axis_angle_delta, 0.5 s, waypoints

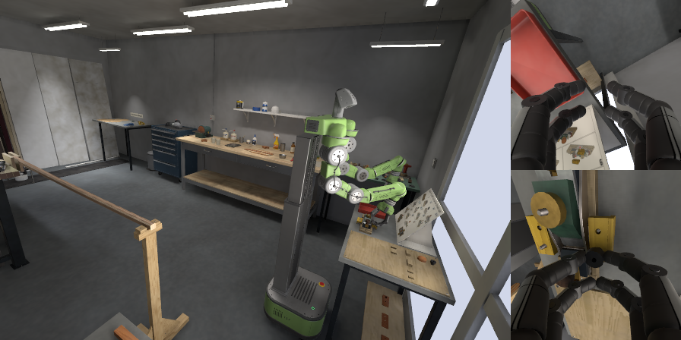R 382 76 51, -27 -14 -95, 96 0 -27, 18, tips 19 -17 147, 18 17 145, -18 7 143, -18 -8 143. L 441 476 135, 0 0 -100, 54 84 0, 26, tips 18 21 146, 18 -21 147, -18 -21 147, -18 21 147. Base. Camera 278 -1432 766, -44 84 -32, 87 49 8

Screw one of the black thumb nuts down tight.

right position: 0.0 0.0 -0.1; rotation: -0.05 0.79 0.62 0.2; gripper: 2.8; thumb: 0.0 -0.6 -0.1; index: 0.0 0.7 0.0; middle: 0.0 0.8 0.1; ring: 0.0 -0.8 0.1
left position: 0.0 0.0 0.0; rotation: 0.88 0.48 0.01 0.1; gripper: 2.6; thumb: 0.0 0.0 0.0; index: 0.0 0.0 0.0; middle: 0.0 0.0 0.0; ring: 0.0 0.0 0.0
base: 0.0 0.0 0.0
